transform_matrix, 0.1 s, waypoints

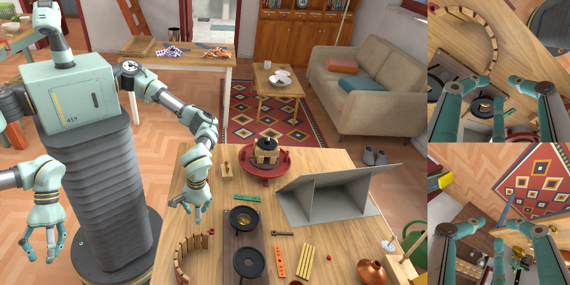R 473 -248 216, 50 -33 -80, 44 89 -9, 40, tips 0 -34 146, 20 11 147, -23 14 146. L 572 189 185, -1 0 -100, -84 -54 0, 38, tips 0 27 147, 23 -14 146, -23 -13 146. Base. Camera 1062 -123 940, -63 48 -61, 59 81 3
right matrix: -0.742 0.441 0.504 0.473 0.304 0.893 -0.333 -0.248 -0.597 -0.094 -0.797 0.216; gripper: 0.040; thumb: 0.000 -0.034 0.146; index: 0.020 0.011 0.147; middle: -0.023 0.014 0.146
left matrix: 0.538 -0.843 -0.008 0.572 -0.843 -0.538 0.004 0.189 -0.008 0.005 -1.000 0.185; gripper: 0.038; thumb: 0.000 0.027 0.147; index: 0.023 -0.014 0.146; middle: -0.023 -0.013 0.146
base: 0.000 0.000 0.000

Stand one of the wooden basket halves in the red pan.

right matrix: -0.742 0.439 0.506 0.473 0.296 0.893 -0.340 -0.248 -0.601 -0.103 -0.793 0.216; gripper: 0.041; thumb: 0.000 -0.035 0.147; index: 0.019 0.012 0.147; middle: -0.023 0.013 0.147
left matrix: 0.533 -0.846 -0.001 0.590 -0.846 -0.533 0.004 0.127 -0.004 -0.002 -1.000 0.154; index: 0.023 -0.014 0.147; middle: -0.023 -0.013 0.147
base: 0.000 0.000 0.001
